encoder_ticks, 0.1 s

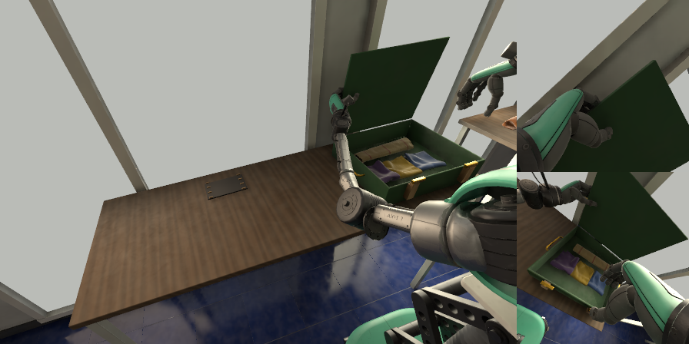R joints 86 58 -52 127 79 -105 61, 394 -176 346, -13 0 -99, 99 1 -13, 55, tips 15 12 125, 21 82 125, 4 82 125, -12 82 122, -27 84 110. L joints 52 11 -35 62 120 -8 -2, 728 0 306, 36 -93 7, -91 -37 -19, 24, tips 15 -27 124, 21 -67 126, 4 -66 125, -12 -67 122, -28 -68 109. Torso joints 323. Base. Camera -63 588 700, 75 -17 -63, -29 -95 -8
3031,2707,1454,3491,2946,848,2741,55,15,12,125,21,82,125,4,82,125,-12,82,122,-27,84,110,2643,2176,1649,2749,3412,1961,2027,24,15,-27,124,21,-67,126,4,-66,125,-12,-67,122,-28,-68,109,323,0,0,2048

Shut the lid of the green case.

3031,2707,1454,3491,2945,848,2742,56,15,11,125,20,82,125,4,82,125,-12,83,122,-27,85,110,2580,2136,1750,2782,3402,1896,1922,24,15,-27,124,21,-67,126,4,-66,126,-12,-67,122,-28,-69,109,323,0,0,2048
